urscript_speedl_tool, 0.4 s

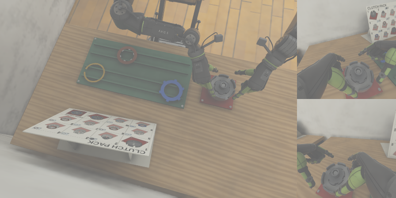R 259 786 321, 64 75 -15, -21 -2 -98, 72, tips 15 -12 123, 15 106 124, 6 44 74, -10 40 66, -21 39 60. L 346 782 307, -47 88 9, 22 2 97, 72, tips 15 13 123, 15 -106 124, 6 -44 74, -10 -40 66, -22 -39 60. Base. Camera 881, -3 95 30, 100 3 0

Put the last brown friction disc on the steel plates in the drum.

speedl(in_tool([-0.047, -0.016, -0.044, 0.00, -0.03, -0.03]), a=5) # right
rq_move(72) # right
set_thumb([0.001, 0.004, 0.002]) # right
set_index([0.000, -0.005, 0.002]) # right
set_middle([0.000, 0.000, 0.000]) # right
set_ring([0.000, 0.000, 0.000]) # right
set_little([0.000, 0.000, 0.000]) # right
speedl(in_tool([0.062, 0.013, 0.032, 0.02, 0.00, -0.04]), a=5) # left
rq_move(71) # left
set_thumb([0.000, -0.005, 0.002]) # left
set_index([0.001, 0.006, 0.002]) # left
set_middle([0.000, 0.000, 0.000]) # left
set_ring([0.000, 0.000, 0.000]) # left
set_little([0.000, 0.000, 0.000]) # left
set_base([0.000, 0.000, 0.000])
